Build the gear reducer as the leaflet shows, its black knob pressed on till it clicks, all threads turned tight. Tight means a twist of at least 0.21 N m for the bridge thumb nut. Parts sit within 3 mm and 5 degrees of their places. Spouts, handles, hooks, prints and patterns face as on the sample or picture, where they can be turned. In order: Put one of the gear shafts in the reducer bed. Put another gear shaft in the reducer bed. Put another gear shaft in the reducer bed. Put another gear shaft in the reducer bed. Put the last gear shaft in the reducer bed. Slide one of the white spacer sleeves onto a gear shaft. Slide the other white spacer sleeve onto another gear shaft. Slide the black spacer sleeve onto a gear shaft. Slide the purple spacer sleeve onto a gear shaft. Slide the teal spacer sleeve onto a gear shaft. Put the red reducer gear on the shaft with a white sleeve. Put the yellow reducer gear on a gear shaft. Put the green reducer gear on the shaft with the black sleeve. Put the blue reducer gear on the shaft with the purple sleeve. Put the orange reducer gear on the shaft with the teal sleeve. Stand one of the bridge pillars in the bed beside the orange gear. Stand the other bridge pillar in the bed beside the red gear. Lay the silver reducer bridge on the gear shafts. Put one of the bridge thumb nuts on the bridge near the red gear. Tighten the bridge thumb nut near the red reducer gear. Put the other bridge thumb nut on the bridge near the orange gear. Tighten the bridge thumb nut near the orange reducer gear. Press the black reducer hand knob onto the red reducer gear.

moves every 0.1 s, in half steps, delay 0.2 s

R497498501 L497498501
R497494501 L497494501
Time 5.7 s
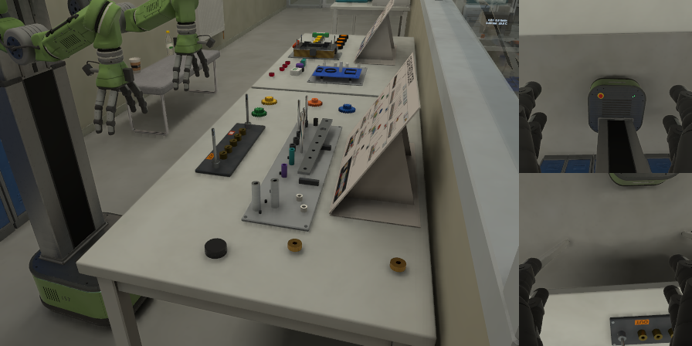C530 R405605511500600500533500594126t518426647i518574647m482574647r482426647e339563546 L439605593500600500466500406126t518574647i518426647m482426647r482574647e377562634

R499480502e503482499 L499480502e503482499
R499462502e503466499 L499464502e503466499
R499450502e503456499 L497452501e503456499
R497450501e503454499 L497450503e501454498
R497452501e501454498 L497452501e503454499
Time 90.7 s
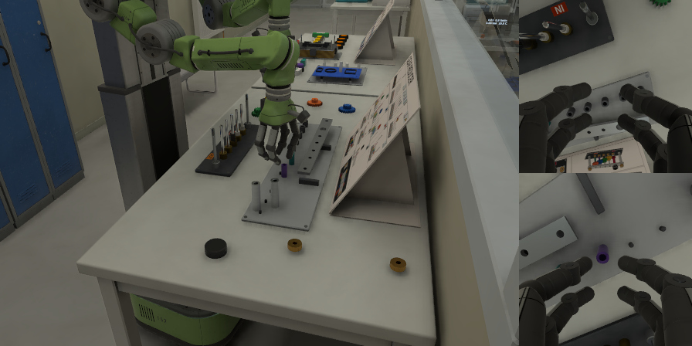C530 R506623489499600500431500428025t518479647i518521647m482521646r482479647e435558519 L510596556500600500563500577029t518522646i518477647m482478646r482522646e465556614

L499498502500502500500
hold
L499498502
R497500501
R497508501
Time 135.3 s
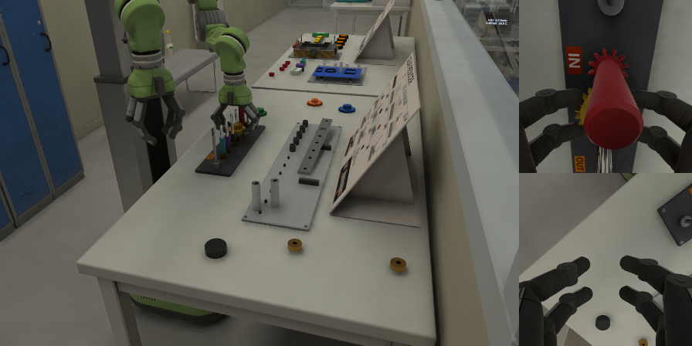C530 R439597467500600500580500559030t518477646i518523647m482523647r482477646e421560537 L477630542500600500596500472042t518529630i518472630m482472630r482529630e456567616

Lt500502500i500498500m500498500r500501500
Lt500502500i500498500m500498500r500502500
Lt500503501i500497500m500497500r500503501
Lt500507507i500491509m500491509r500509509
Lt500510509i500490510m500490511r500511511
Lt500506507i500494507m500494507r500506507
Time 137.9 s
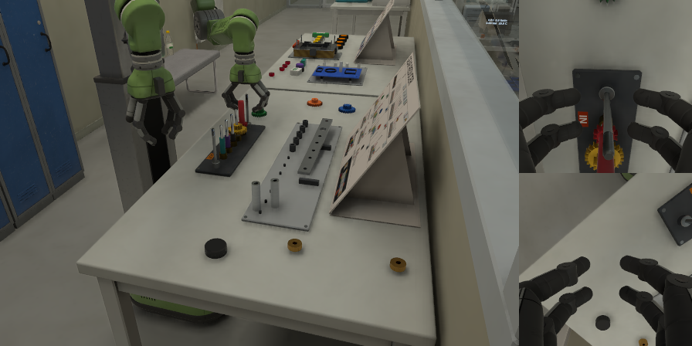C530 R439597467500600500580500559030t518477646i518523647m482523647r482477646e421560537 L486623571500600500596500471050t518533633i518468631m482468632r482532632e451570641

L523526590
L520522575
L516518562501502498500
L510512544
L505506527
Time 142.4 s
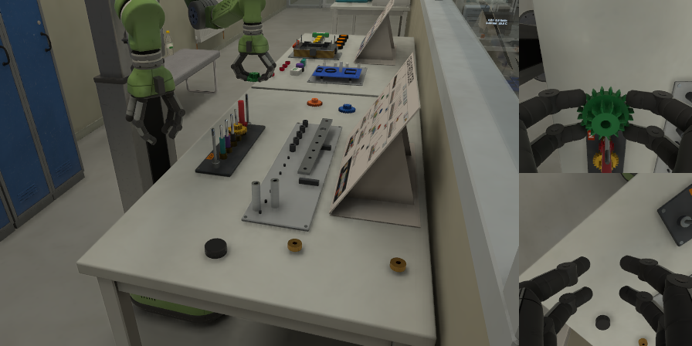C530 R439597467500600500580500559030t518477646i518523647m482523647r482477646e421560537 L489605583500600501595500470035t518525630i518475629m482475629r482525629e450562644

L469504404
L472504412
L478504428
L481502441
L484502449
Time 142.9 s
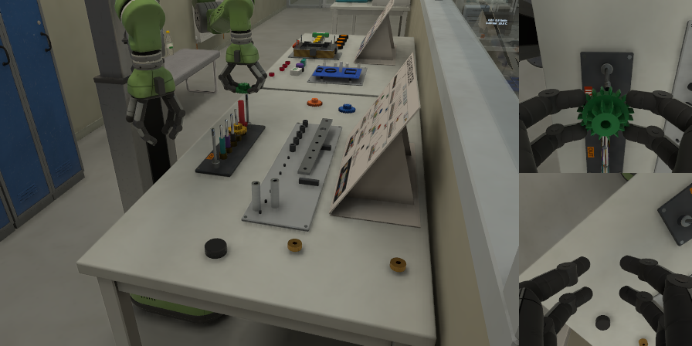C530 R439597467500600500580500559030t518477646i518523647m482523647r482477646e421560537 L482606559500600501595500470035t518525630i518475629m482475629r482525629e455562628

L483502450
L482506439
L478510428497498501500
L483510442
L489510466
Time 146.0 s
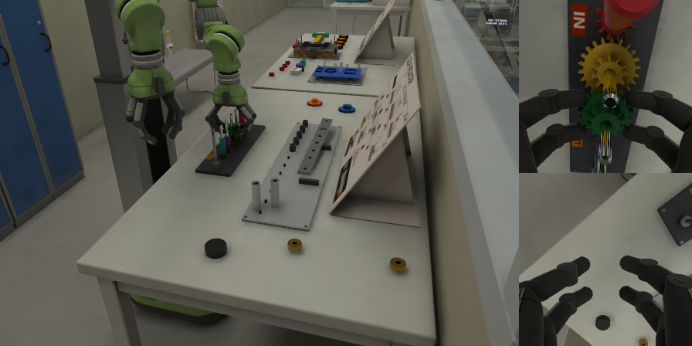C530 R439597467500600500580500559030t518477646i518523647m482523647r482477646e421560537 L475627532500600500597500477035t518525630i518475629m482475629r482525629e456564608

hold
Lt500496498i500506498m500507498r500493498
Lt500499500i500503499m500503499r500498499
Lt500501500i500500499m500500499r500501499
Lt500502500i500499499m500499499r500501499
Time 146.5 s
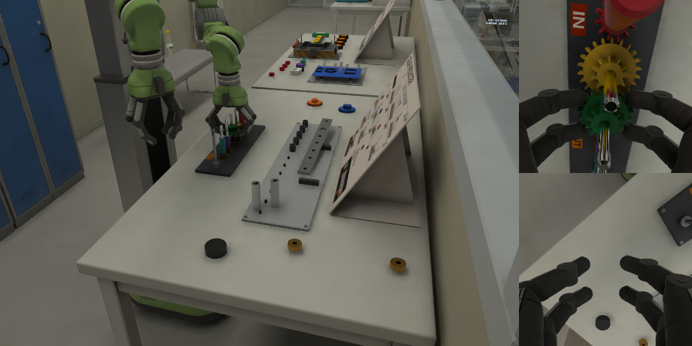C530 R439597467500600500580500559030t518477646i518523647m482523647r482477646e421560537 L475627532500600500597500478035t518525629i518474630m482474630r482525630e456564608

Lt500502500i500498500m500498499r500502500
Lt500502500i500498500m500498500r500502500
Lt500506502i500494503m500494503r500506503
Lt500510506i500490507m500490507r500510507
Lt500508506i500492507r500509507
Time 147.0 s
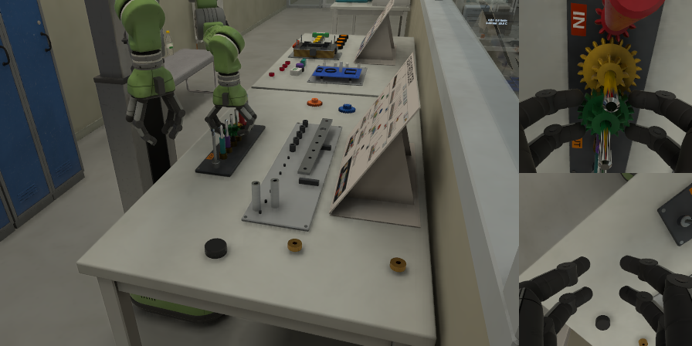C530 R439597467500600500580500559030t518477646i518523647m482523647r482477646e421560537 L475627532500600500597500478040t519528630i518472629m482472629r482528630e456564608

Lt500503504i500496504m500496504r500504504
Li500500501m500500501
Lt500499500m500501500
Li500501499r500499499
hold
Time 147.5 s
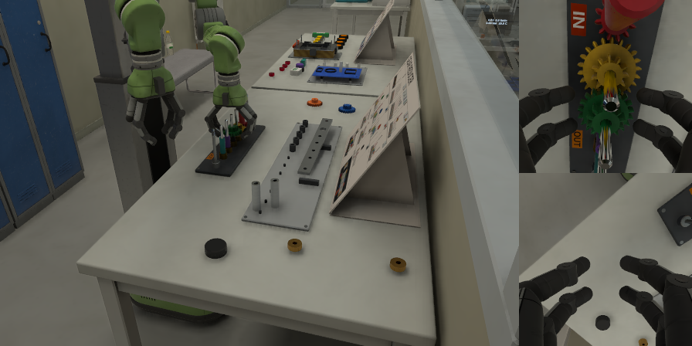C530 R439597467500600500580500559030t518477646i518523647m482523647r482477646e421560537 L475627532500600500597500478058t519536636i518463637m482463636r482537637e456564608

hold
L498478504
L498454504
L499428502
L503410503
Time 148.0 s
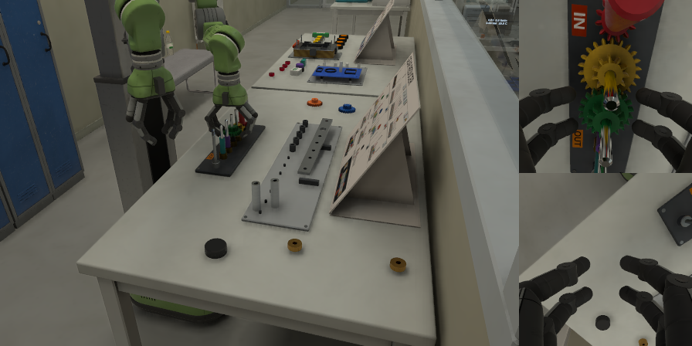C530 R439597467500600500580500559030t518477646i518523647m482523647r482477646e421560537 L475625532500600500597500478056t519536636i518464636m482464636r482536636e456563608

L512406512
L527416523
L546444539
L565474550502502501500
L578502560
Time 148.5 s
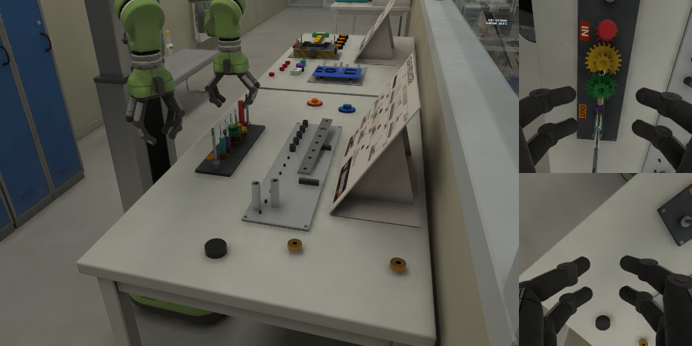C530 R439597467500600500580500559030t518477646i518523647m482523647r482477646e421560537 L478603535501600499597499478056t519536636i518464636m482464636r482536636e457558608

L584520562
L583528564501502498500
L583528564501504498500
L583528564
L584526562
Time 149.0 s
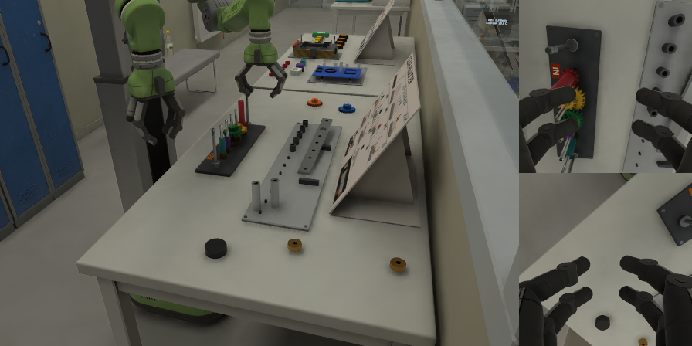C530 R439597467500600500580500559030t518477646i518523647m482523647r482477646e421560537 L499604550500600499597500476056t519536636i518464636m482464636r482536636e464559617

L585528565501502498500
L585528565
L583526564501502498500
L584526562
L581528563500502500500
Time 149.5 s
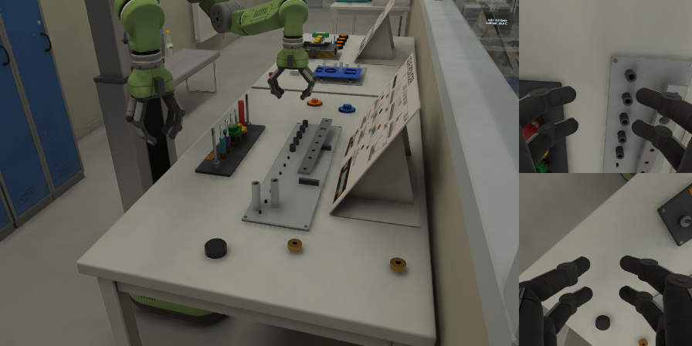C530 R439597467500600500580500559030t518477646i518523647m482523647r482477646e421560537 L524613569500600500597500474056t519536636i518464636m482464636r482536636e473562625

L582526562
L580524561499502497500
L573522557
L562520548501502498500
L551516539
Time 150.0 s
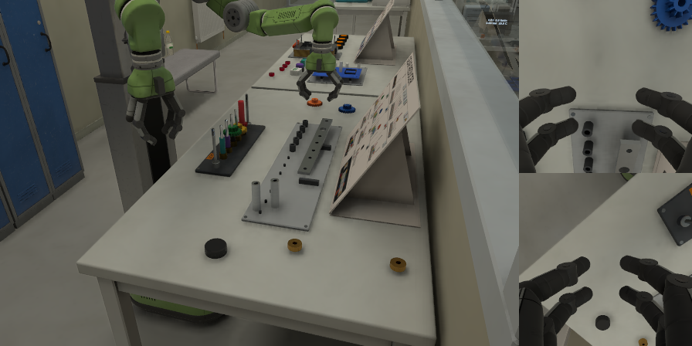C530 R439597467500600500580500559030t518477646i518523647m482523647r482477646e421560537 L545620584499600500596501472056t519536636i518464636m482464636r482536636e482561627

L541512534
L541512534499502497500
L552518539
L560526547
L548524540
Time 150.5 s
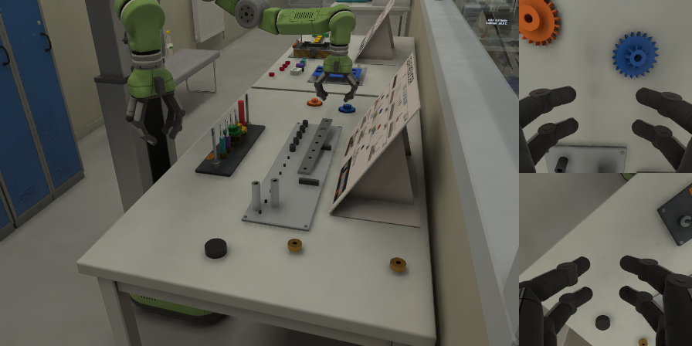C530 R439597467500600500580500559030t518477646i518523647m482523647r482477646e421560537 L560625595500600500596500470056t519536636i518464636m482464636r482536636e491558629

L529520524501502498500
L513512510
L502506505
L498502504
hold
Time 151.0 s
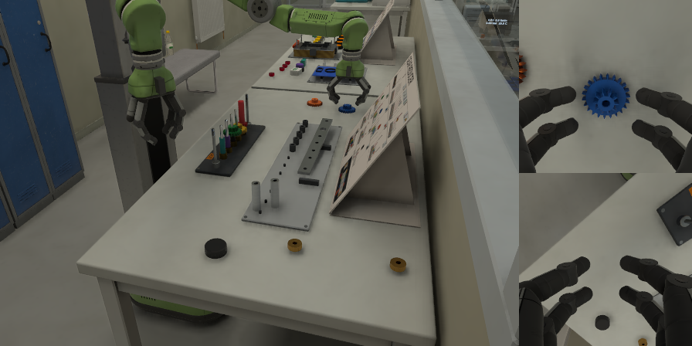C530 R439597467500600500580500559030t518477646i518523647m482523647r482477646e421560537 L571631603500600500595500469056t519536636i518464636m482464636r482536636e500554631

hold
hold
L499508502499500502500
L498518499
L497524501
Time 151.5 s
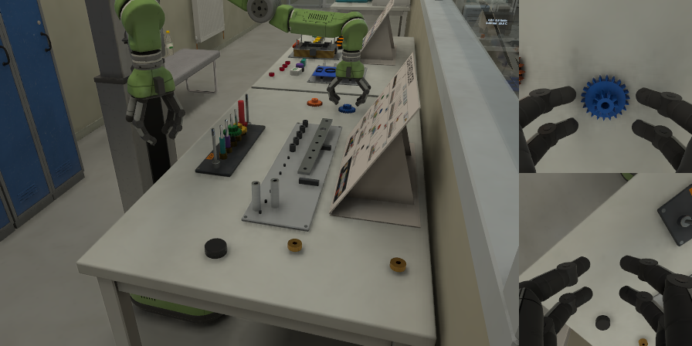C530 R439597467500600500580500559030t518477646i518523647m482523647r482477646e421560537 L571631603500600500595500469056t519536636i518464636m482464636r482536636e500555631

L497524501
L497520503
L497516501t500498498i500503496m500503496r500497496
L499512502t500492495i500509495m500508495r500491495
L497510503t500494498i500501500m500501500r500498500
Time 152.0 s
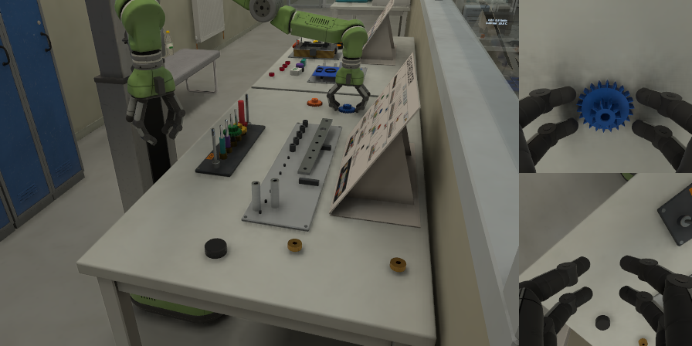C530 R439597467500600500580500559030t518477646i518523647m482523647r482477646e421560537 L571638602499600500595501469056t519536636i518464636m482464636r482536636e502554630

L497508503t500497500i500504500m500504500r500496500
Lt500498501i500508499m500507500r500493499
Lt500496499i500511497m500511497r500489497
Lt500495499m500509498r500490497
Lt500493496i500510494m500509494r500489494
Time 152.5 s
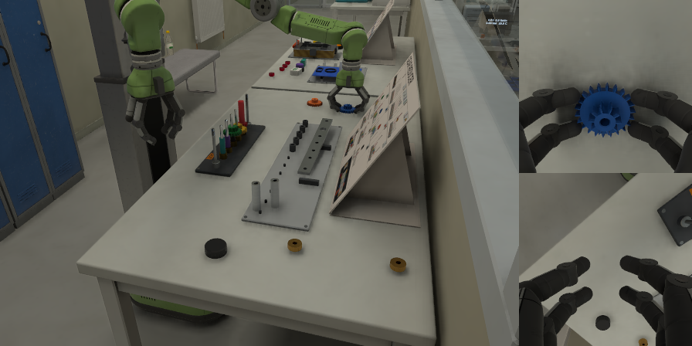C530 R439597467500600500580500559030t518477646i518523647m482523647r482477646e421560537 L571639602500600500595500469045t519531633i518469633m482469633r482531633e503553629

Lt500493495
Li500509495
Lt500494497
hold
hold
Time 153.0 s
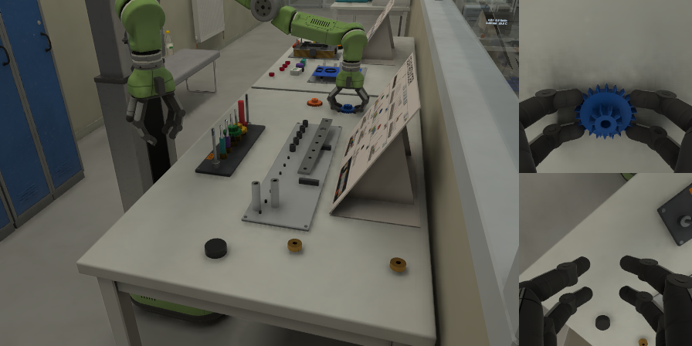C530 R439597467500600500580500559030t518477646i518523647m482523647r482477646e421560537 L571640602500600500595500469041t519529630i518472630m482472630r482528630e503554630

L496490500
L491480496
L482472483
L468468468
L459468455
L454474452
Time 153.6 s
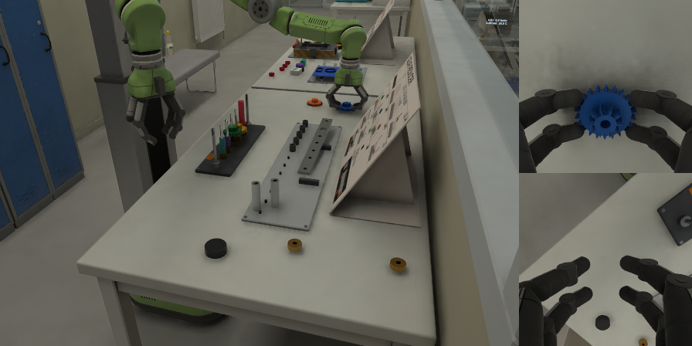C530 R439597467500600500580500559030t518477646i518523647m482523647r482477646e421560537 L569636600500600500595500470041t519529630i518472630m482472630r482528630e500555629

L458482457
L465486462
L459484455
L448480445
L438478434
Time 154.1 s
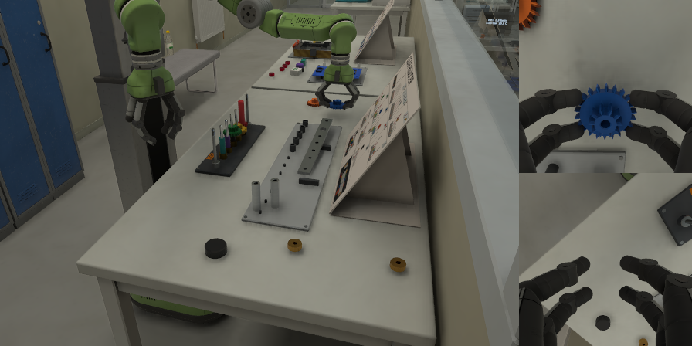C530 R439597467500600500580500559030t518477646i518523647m482523647r482477646e421560537 L557630587500600500595500469041t519529630i518472630m482472630r482528630e490559625

L431476429
L428474427
L427474429
L425474433
L424474436
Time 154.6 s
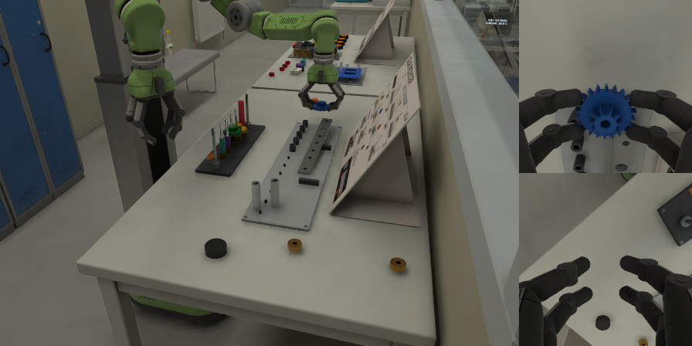C530 R439597467500600500580500559030t518477646i518523647m482523647r482477646e421560537 L540624567500600500595500469041t519529630i518472630m482472630r482528630e481560618

L418474438
L418474438
L417474442
L413474445
L411474448
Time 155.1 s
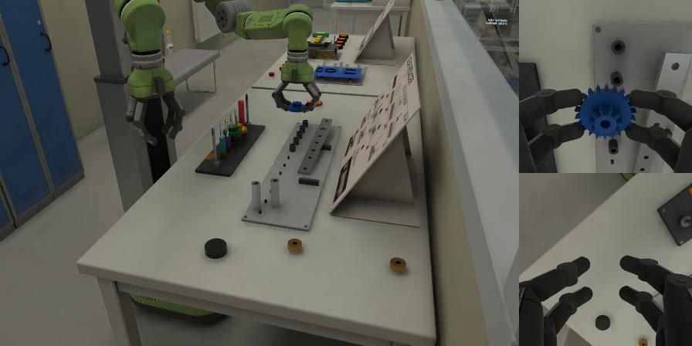C530 R439597467500600500580500559030t518477646i518523647m482523647r482477646e421560537 L518617549500600500595500469041t519529630i518472630m482472630r482528630e472559612

L412474451
L419476456
L427478462
L441482471
L449486477
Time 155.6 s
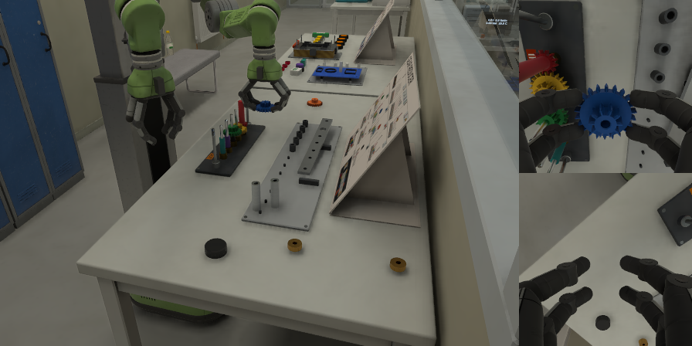C530 R439597467500600500580500559030t518477646i518523647m482523647r482477646e421560537 L497611536500600500595500470041t519529630i518472630m482472630r482528630e465557606

L450488475
L444488472
L441492471
L441498471
L455506479
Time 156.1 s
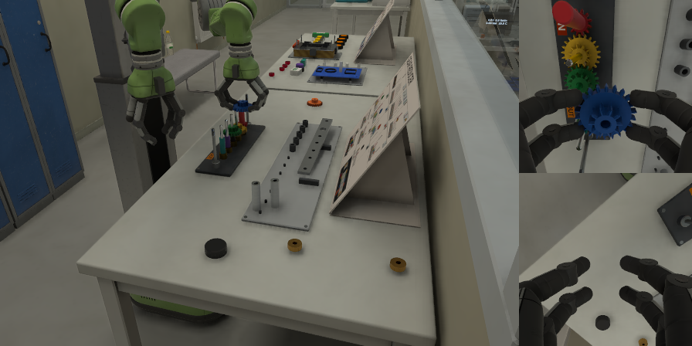C530 R439597467500600500580500559030t518477646i518523647m482523647r482477646e421560537 L480607527500600500595500470041t519529630i518472630m482472630r482528630e459555600

L474512490
L490512498
L497510501
L499506502
hold
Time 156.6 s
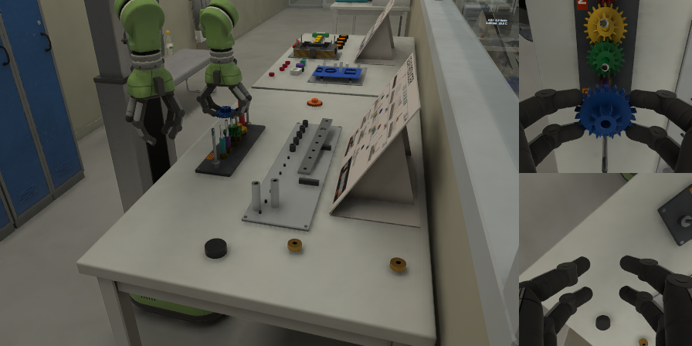C530 R439597467500600500580500559030t518477646i518523647m482523647r482477646e421560537 L472610522500600500595500469041t519529630i518472630m482472630r482528630e456555598

hold
L498498504
hold
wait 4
L497506501501498498500
L497512501499496497500
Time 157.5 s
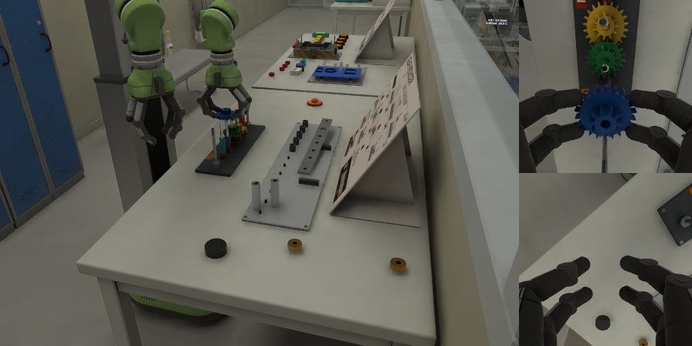C530 R439597467500600500580500559030t518477646i518523647m482523647r482477646e421560537 L472610522500600500595500469041t519529630i518472630m482472630r482528630e456555598

L497512503
L498516504
L499526502
L499534502
L499536502
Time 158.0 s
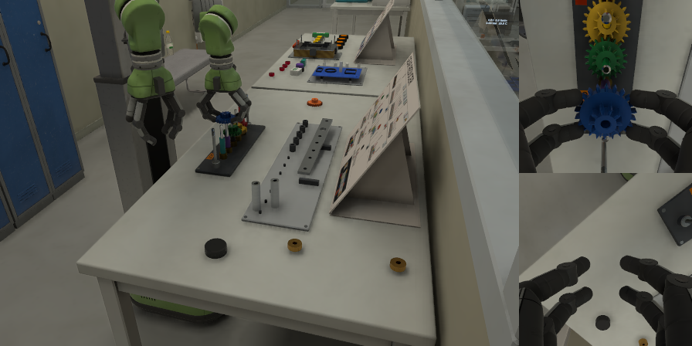C530 R439597467500600500580500559030t518477646i518523647m482523647r482477646e421560537 L471614522501600500596499471041t519529630i518472630m482472630r482528630e456556598

L499534502
L498526504
L498518504
L498508504
hold
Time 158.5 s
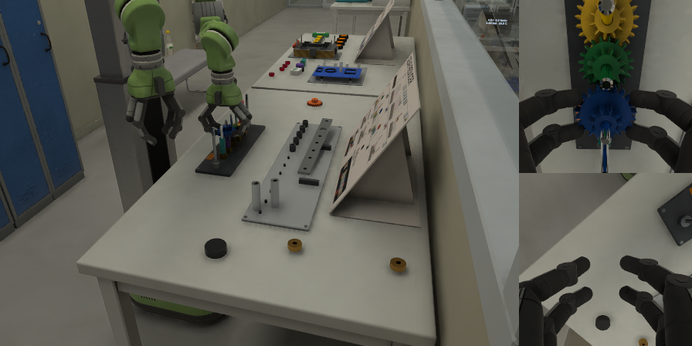C530 R439597467500600500580500559030t518477646i518523647m482523647r482477646e421560537 L472624522501600500596499471041t519529630i518472630m482472630r482528630e456558598

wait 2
Lt500496498i500507498m500507498r500493498
Lt500499500i500503500m500502500r500497500
Lt500501500i500499500m500499500r500501500
Lt500501500i500499500m500499500
Lt500502500i500498500m500498500r500501500
Lt500502500i500498500m500498500r500502500
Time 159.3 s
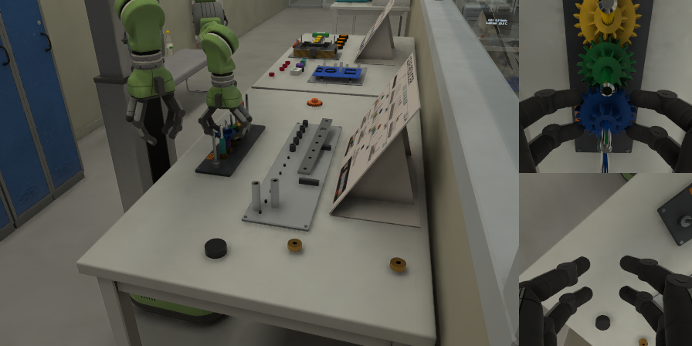C530 R439597467500600500580500559030t518477646i518523647m482523647r482477646e421560537 L472624522501600500596499471044t519530631i518470631m482470631r482530631e456558598

Lt500505504i500495505m500494505r500506505
Lt500510510i500490511m500490511r500510511
Lt500507509
Lt500503505i500496505m500497505r500503505
Lt500499500i500501500m500501500r500499500
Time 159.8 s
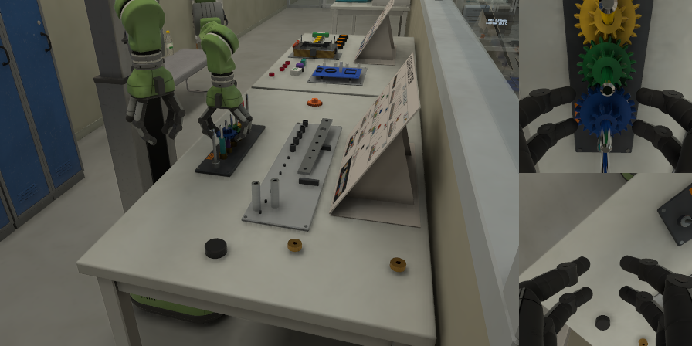C530 R439597467500600500580500559030t518477646i518523647m482523647r482477646e421560537 L472624522501600500596499471063t519539639i518460640m482460640r482540640e456558598

hold
hold
Lt500501500
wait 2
L499478502
L500456504t500498498i500503496m500503496r500497496
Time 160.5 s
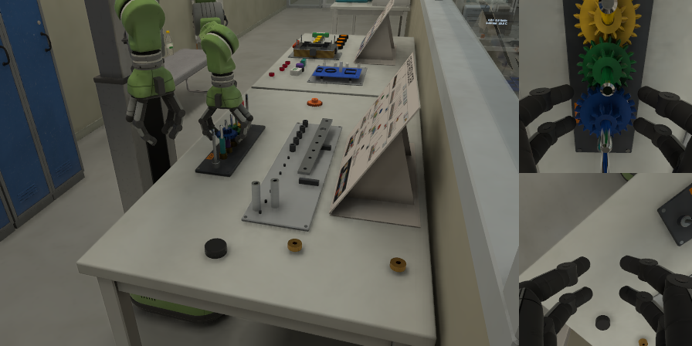C530 R439597467500600500580500559030t518477646i518523647m482523647r482477646e421560537 L472624522501600500596499471062t519539640i518461640m482461640r482539640e456558598

L505436513t500495496i500503498m500503498r500498498
L514424526t500496499i500505499m500505499r500495499
L529430548502502501500t500500499i500501497m500501497r500499497
L542444567t500499498i500499500m500499500r500500499
L552464583502502501500t500498501i500504499m500504499r500496499
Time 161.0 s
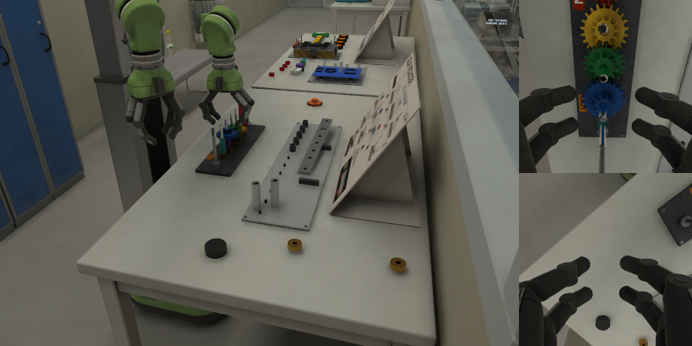C530 R439597467500600500580500559030t518477646i518523647m482523647r482477646e421560537 L474610526501600499596499471054t519535637i518465638m482465638r482535638e457557603

L558484590502504501500t500500499i500500498m500501498r500500498
L557494592t499500500i500501499m500502499r500499499
L555496587503504499500t500497498i500505498m500505498r500495498
L548496577t500500499i500499500m500499500r500501500
L541498565t500497499i500504499m500504499r500496499
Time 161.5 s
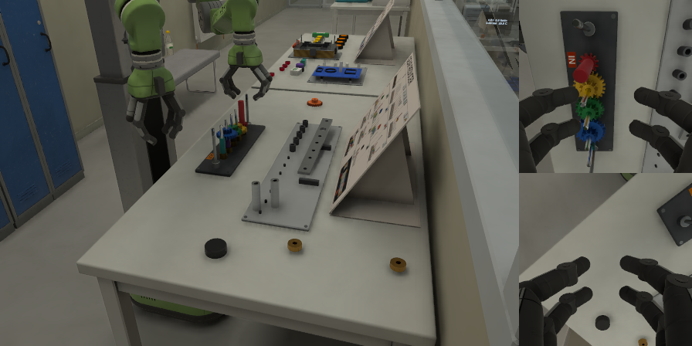C530 R439597467500600500580500559030t518477646i518523647m482523647r482477646e421560537 L487603546500600499595500469052t519535636i518466635m482467635r482533635e459560616

L531498552502502501500t500502498i500497499m500497499r500503499
L528498546t500501499m500497499
L533498553501502498500
L541498565501502498500r500502500
L549496580500504500500
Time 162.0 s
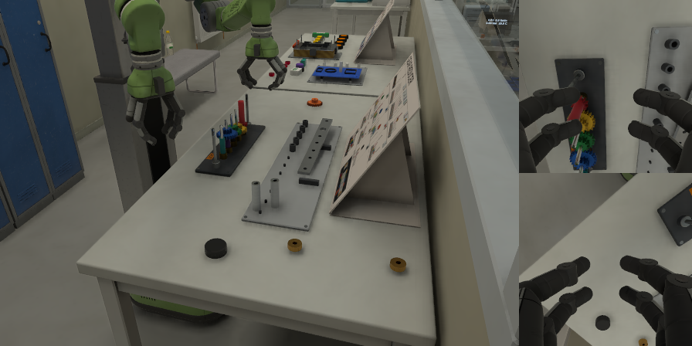C530 R439597467500600500580500559030t518477646i518523647m482523647r482477646e421560537 L499602564500600499594500466051t519534634i518467634m482467634r482533634e460561628

L556496589
L559496593503502499500
L559494593503504499500
L559494593
L559496593501504498500
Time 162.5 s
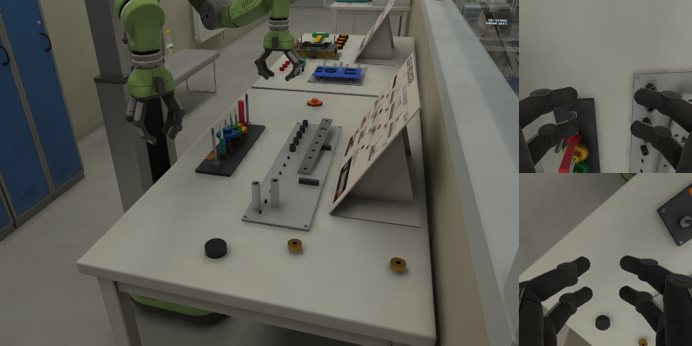C530 R439596467500600500580500559030t518477646i518523647m482523647r482477646e421560537 L512602584500600499593500464053t519534634i518466634m482466634r482534634e460560637

L559496593
L559496593503502499500
L559496593503504499500
L560496594501504498500
L560494594
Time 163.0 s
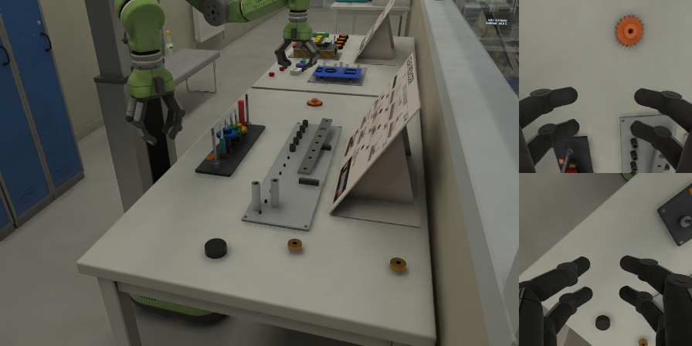C530 R439597467500600500580500559030t518477646i518523647m482523647r482477646e421560537 L530600611500600500592500461053t519534634i518466634m482466634r482534634e464558644

L560494591501502498500
L560494591501504498500
L559496593503504499500
L557494592503504499500
L558494590
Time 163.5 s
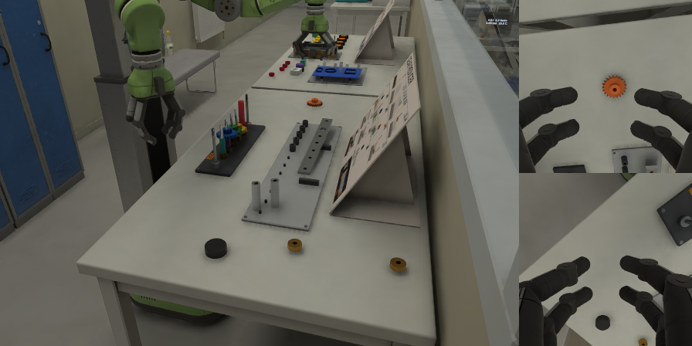C530 R439597467500600500580500559030t518477646i518523647m482523647r482477646e421560537 L547599636500600499591500458053t519534634i518466634m482466634r482534634e474554649

L558494590501502498500
L557496588501504498500
L548496577
L541496565501502498500
L535496553501502498500
